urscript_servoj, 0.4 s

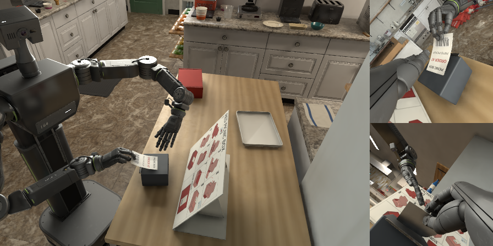R joints 47 38 -81 118 -55 -36 104, 487 46 997, 65 60 -47, 35 32 88, 0, tips 13 36 103, 20 44 105, 5 44 105, -9 34 48, -18 34 43. L joints 88 51 -90 79 128 -66 -68, 558 204 1004, 2 -11 -99, -8 99 -11, 24, tips 47 -87 62, 22 -121 81, 4 -126 89, -15 -122 82, -34 -103 71. Torso joints 733. Base. Camera 1008 -458 1757, -38 68 -63, 86 51 3
servoj([0.8165, 0.6695, -1.4196, 2.0643, -0.9597, -0.6345, 1.8165]) # right
rq_move(255) # right
set_thumb([0.013, 0.036, 0.103]) # right
set_index([0.020, 0.044, 0.105]) # right
set_middle([0.005, 0.044, 0.105]) # right
set_ring([-0.009, 0.034, 0.048]) # right
set_little([-0.018, 0.034, 0.043]) # right
servoj([1.5282, 0.8875, -1.5792, 1.3702, 2.2362, -1.1546, -1.1794]) # left
rq_move(180) # left
set_thumb([0.047, -0.087, 0.062]) # left
set_index([0.022, -0.121, 0.081]) # left
set_middle([0.004, -0.126, 0.089]) # left
set_ring([-0.015, -0.122, 0.082]) # left
set_little([-0.034, -0.103, 0.071]) # left
set_torso([0.733])
set_base([0.000, 0.000, 0.0000])

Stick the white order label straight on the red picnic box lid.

servoj([0.8827, 0.7458, -1.3940, 2.2161, -0.8438, -0.6864, 1.7419]) # right
set_thumb([0.015, 0.050, 0.097]) # right
set_index([0.018, 0.037, 0.102]) # right
set_middle([0.005, 0.038, 0.101]) # right
set_ring([-0.009, 0.035, 0.047]) # right
set_little([-0.018, 0.035, 0.043]) # right
servoj([1.5272, 0.8870, -1.5795, 1.3697, 2.2358, -1.1539, -1.1800]) # left
rq_move(181) # left
set_index([0.023, -0.121, 0.081]) # left
set_middle([0.004, -0.128, 0.086]) # left
set_little([-0.034, -0.104, 0.071]) # left
set_base([0.000, 0.000, 0.0001])
